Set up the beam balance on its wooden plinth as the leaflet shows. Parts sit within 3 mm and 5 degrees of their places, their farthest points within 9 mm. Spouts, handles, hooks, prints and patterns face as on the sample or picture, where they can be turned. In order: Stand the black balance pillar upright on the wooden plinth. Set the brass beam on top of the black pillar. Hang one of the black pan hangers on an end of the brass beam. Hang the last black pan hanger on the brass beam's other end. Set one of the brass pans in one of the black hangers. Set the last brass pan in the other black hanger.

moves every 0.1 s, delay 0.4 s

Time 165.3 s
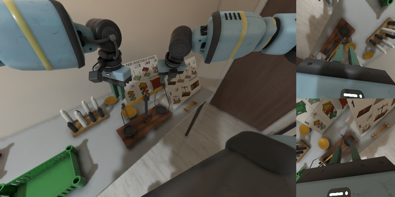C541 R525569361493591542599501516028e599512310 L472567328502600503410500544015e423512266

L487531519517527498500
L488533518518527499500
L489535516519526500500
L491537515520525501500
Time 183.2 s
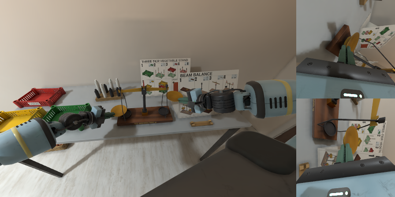C541 R546597355453556568468417546003e633530286 L449620349553556563536417543003e386566248

R492533498500499501500e486513520
R496531498e489514516
R498524498e492511510 Le500501500
R499515499e495507506
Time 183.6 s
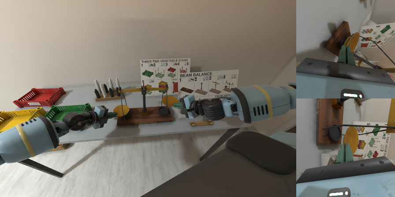C541 R541607355453556569468417546003e629535294 L452620349553556563536417543003e388564250

Re499501502
hold
hold
hold
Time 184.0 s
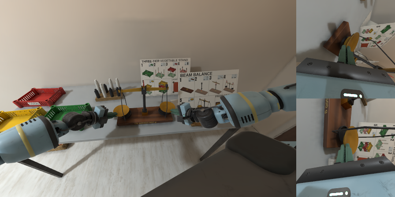C541 R539619355452555568468417545003e624540301 L452619349554556563536417543003e388564250

hold
R492500499500500501500 L508501502
R485501499501501502500 L515504504501500499500
R485503500 L515506504
R489506500 L510507502
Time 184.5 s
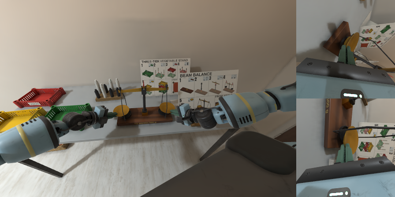C541 R539620355452555568468417545003e623541302 L452620349554556563536417543003e388564250

R494508499 L505507500
R498508499 L502509499
R500505500 L501506500
R501502500500500500511 L500502500500500500511
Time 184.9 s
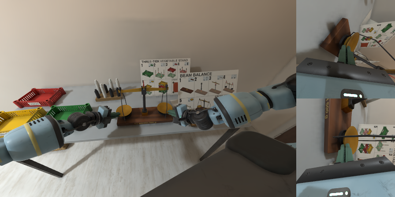C541 R535620355452554569470416545003e619541306 L457621350554555564535416542003e390565253

hold
hold
hold
R501500499 L499500499
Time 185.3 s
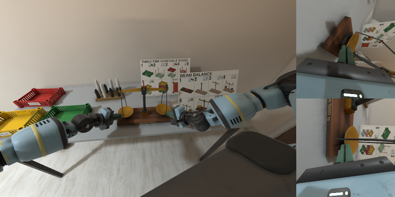C541 R533623355452554569470416545003e616543308 L458625350554555564535416542003e392566254

R505495493 L495495494
R509488487500500500540 L490488488500500500540
R511480485500500500540 L487481485500500500540
R511475485500500500540 L488476485500500500540
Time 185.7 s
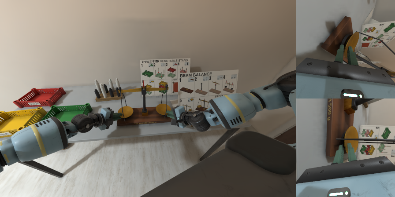C541 R533623355452554569470416545014e616543308 L458625350554555564535416542014e392566254

R511467486500500500540e533506464 L489467486500500500534
R511459487500501500500e537520454 L489459487
R509461489e530527456 L491461489
R506469491e520528466 L494470491
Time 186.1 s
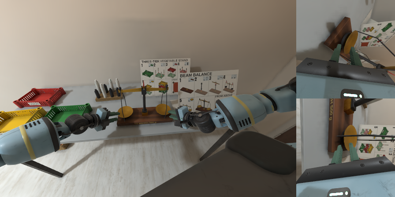C541 R537619350452554569470416545029e623542302 L454620346554555564535416542036e387562250

R503483495 L496484495
L498494499
hold
hold
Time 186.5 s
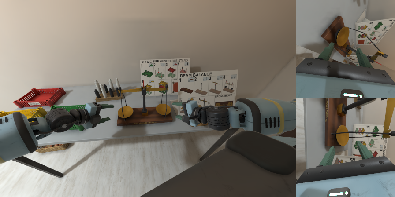C541 R541603344453554569471416546069e636548285 L449604341554555564535416542070e380553244

L501501500
hold
hold
hold
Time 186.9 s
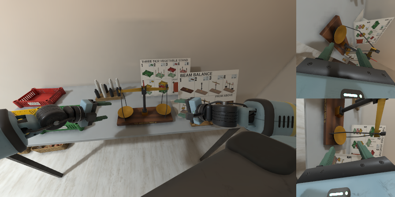C541 R542598342453554569470416545069e639552280 L449599339554555564535416542070e379550241

hold
hold
hold
hold
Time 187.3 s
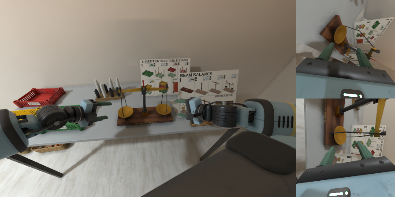C541 R542598343453554569470416545069e639552280 L449600339554555564535416542070e379550241

hold
hold
hold
hold
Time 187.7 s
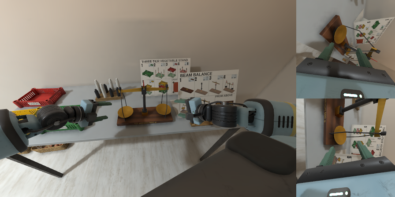C541 R542598343453554569470416546069e639552280 L449600339554555564535416542070e379550241

done
